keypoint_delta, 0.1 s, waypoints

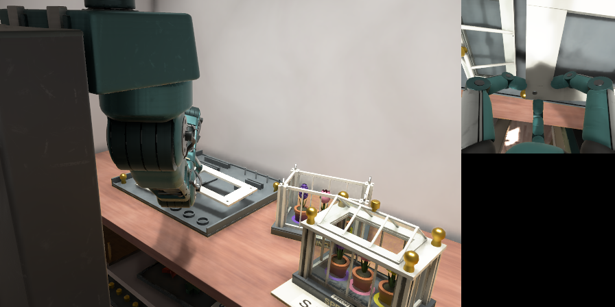R -157 500 1124, -3 100 2, 46 4 -89, 39, tips 0 -28 135, 27 16 137, -20 12 135. Base. Camera 573, 1 34 94, 100 -2 0

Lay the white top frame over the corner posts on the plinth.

R499500500509501486495499513t500508496i483491489m512494493 B500500500
